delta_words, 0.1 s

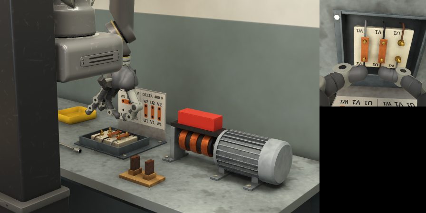R -118 479 1648, 0 100 0, -78 0 63, 15, tips 0 -20 158, 30 120 161, 0 19 160, -30 122 159. Base. Camera 573, 0 26 97, 100 -1 0

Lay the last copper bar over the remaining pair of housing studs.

R right 40 up 31 near 3 ccw 5 open 1t500500500i500504496m500500500r500504496 B500500500
